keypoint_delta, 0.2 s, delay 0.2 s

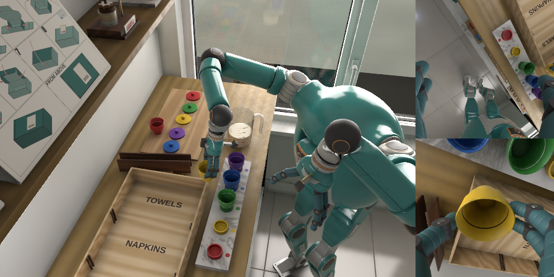R -30 1005 948, -21 98 -4, 16 0 -99, 58, tips 0 -38 145, 12 37 146, -12 38 147. L 192 759 596, -28 96 6, -63 -23 74, 126, tips 0 75 145, 12 -74 147, -12 -74 147. Base. Camera 1170, -2 67 74, 100 3 0

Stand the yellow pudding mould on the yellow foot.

R525498403503500481503500511t500512498i500490499m500490499 L500500501 B500500500
